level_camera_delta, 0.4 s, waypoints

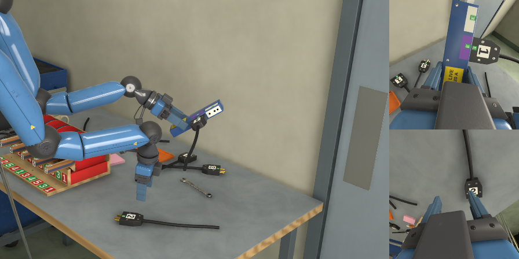R -112 862 1616, -6 98 19, -20 18 -96, 66. L 5 698 1825, 85 52 -5, -5 -2 -100, 56. Base. Camera 959, 2 37 93, 100 -6 0

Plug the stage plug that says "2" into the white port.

R502548456480494493500 L499498500500500499491 B500500500
